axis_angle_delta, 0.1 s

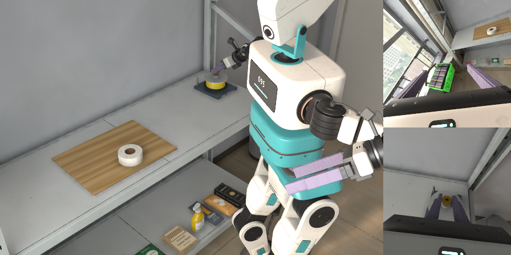R 15 -793 856, 38 -65 -65, -86 -50 0, 31. L 273 472 1226, 79 -35 -50, -57 -73 -39, 128. Base. Camera 727 1168 1904, -24 -80 -56, -96 29 0

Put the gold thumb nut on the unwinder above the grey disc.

right position: 0.0 0.1 -0.1; rotation: 0.95 0.13 0.29 0.1; gripper: 5.0
left position: 0.0 0.0 0.0
base: 0.0 0.0 0.0
